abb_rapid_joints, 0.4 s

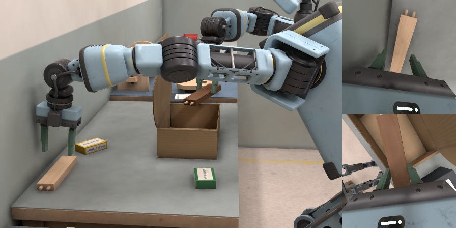R joints 135 6 -90 95 -75 73 -5, 425 113 148, -4 29 -96, 100 8 -1, 44. L joints -37 128 37 38 128 -73 -89, 584 655 75, 10 4 -99, -90 -42 -11, 61. Torso joints 332. Base. Camera -387 1591 548, 52 -81 -28, -84 -54 -1
T_ROB_R: MoveAbsJ [135.4,5.6,-90.2,95.5,-74.6,73.0,-4.7], vmax, fine, tool0;
T_ROB_R: g_MoveTo 44.2;
T_ROB_L: MoveAbsJ [-37.0,128.4,36.6,37.6,127.6,-73.0,-88.5], vmax, fine, tool0;
T_ROB_L: g_MoveTo 60.8;
Set_torso [331.8];
Set_base [0.0,0.0,0.0];

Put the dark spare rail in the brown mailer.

T_ROB_R: MoveAbsJ [129.3,-10.6,-88.3,74.3,-73.6,75.0,-29.1], vmax, fine, tool0;
T_ROB_R: g_MoveTo 34.2;
T_ROB_L: MoveAbsJ [-36.9,128.4,36.6,37.8,127.5,-73.0,-88.5], vmax, fine, tool0;
Set_base [-0.2,0.0,0.0];
